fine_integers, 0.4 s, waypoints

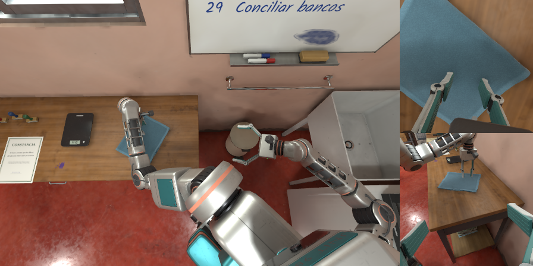R 291 329 1073, -42 77 -48, 82 55 16, 144. L 45 800 854, -4 -3 -100, 72 69 -5, 52. Camera 6 293 1942, 22 21 -95, 70 -72 0
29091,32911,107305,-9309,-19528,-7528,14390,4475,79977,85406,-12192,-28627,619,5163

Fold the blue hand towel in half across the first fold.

29101,32921,107265,-9307,-19527,-7518,14393,10684,85663,84381,-18375,-24596,1260,3603
